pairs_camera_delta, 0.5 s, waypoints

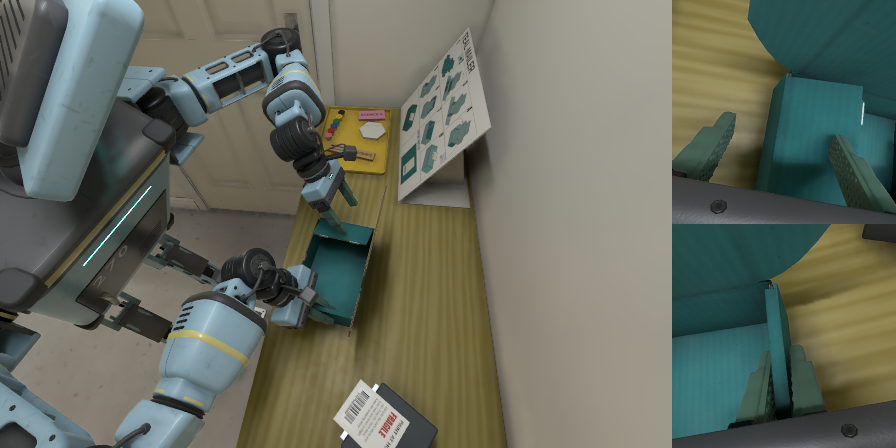R -16 190 629, 64 52 56, -21 82 -53, 13. L 24 -22 692, 51 69 51, -31 71 -64, 80. Base. Camera 668, -5 -55 -83

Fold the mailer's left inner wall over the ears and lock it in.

R: position x=+0 y=+0 z=+0 rotation rx=+0.1 ry=-0.1 rz=-0.1 grip=-1 | L: position x=-1 y=+35 z=+20 rotation rx=+0.3 ry=+4.4 rz=-3.9 grip=-36 | base forward=+0 left=+0 turn_left=+0.0
